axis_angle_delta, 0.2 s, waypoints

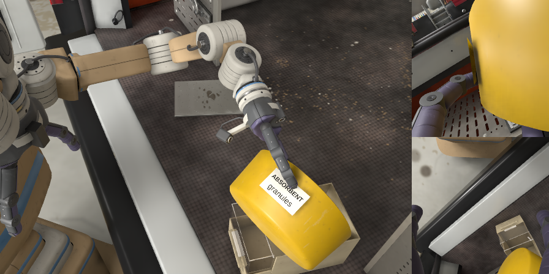R 280 50 424, 0 0 -100, 0 100 0, 126, tips 0 -74 146, 0 74 147. L 613 199 374, 60 -77 -20, 23 41 -88, 0, tips 0 8 145, 0 -5 145. Camera 597 -159 888, -21 60 -77, 94 33 -1

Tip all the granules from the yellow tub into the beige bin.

right position: 0.0 0.0 0.0; rotation: 0.80 -0.60 -0.06 0.1
left position: 0.7 1.1 0.0; rotation: -0.87 0.49 0.00 11.8; gripper: 0.1; thumb: 0.0 -2.8 -1.8; index: 0.0 3.8 -2.9
